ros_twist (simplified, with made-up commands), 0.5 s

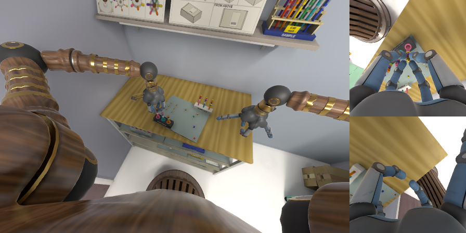R 494 -320 990, 0 0 -100, -98 22 0, 18, tips 0 -19 163, 146 0 157, 0 19 163, -146 0 158. L 532 222 997, -1 1 -100, 20 98 1, 17, tips 0 18 179, 18 1 179, 0 -18 179, -18 0 179. Base. Camera 105 13 1618, 53 11 -84, 19 -98 0

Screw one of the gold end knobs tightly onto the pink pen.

right_twist: {linear: {x: 0.000, y: 0.000, z: 0.000}, angular: {x: 0.00, y: 0.00, z: 0.00}}
right_gripper: {position: 0.018}
right_thumb: {thumb_x: 0.000, thumb_y: 0.000, thumb_z: 0.000}
right_index: {index_x: 0.000, index_y: 0.000, index_z: 0.000}
right_middle: {middle_x: 0.000, middle_y: 0.000, middle_z: 0.000}
right_ring: {ring_x: 0.000, ring_y: 0.000, ring_z: 0.000}
left_twist: {linear: {x: 0.000, y: -0.001, z: 0.001}, angular: {x: 0.00, y: 0.00, z: 1.84}}
left_gripper: {position: 0.017}
left_thumb: {thumb_x: 0.000, thumb_y: 0.000, thumb_z: 0.000}
left_index: {index_x: 0.001, index_y: -0.002, index_z: 0.000}
left_middle: {middle_x: 0.000, middle_y: 0.000, middle_z: 0.000}
left_ring: {ring_x: 0.000, ring_y: 0.000, ring_z: 0.000}
cmd_vel: {linear: {x: 0.000, y: 0.000}, angular: {z: 0.000}}
